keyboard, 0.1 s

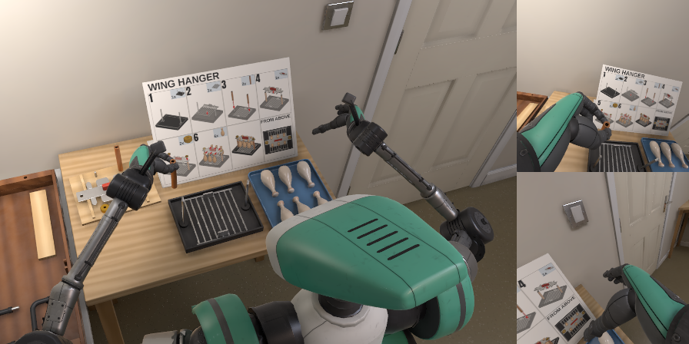R 266 958 1020, -60 65 47, 62 1 79, 96, tips 15 -12 123, 21 106 124, 4 106 125, -13 107 122, -28 104 102. L -131 924 807, 60 65 48, 62 1 -79, 2, tips 15 -35 124, 16 -58 125, 6 -45 62, -10 -42 56, -22 -41 51. Base. Camera 1166, 6 76 65, 100 -8 0

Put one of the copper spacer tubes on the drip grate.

L> d5 f6 s3 x2
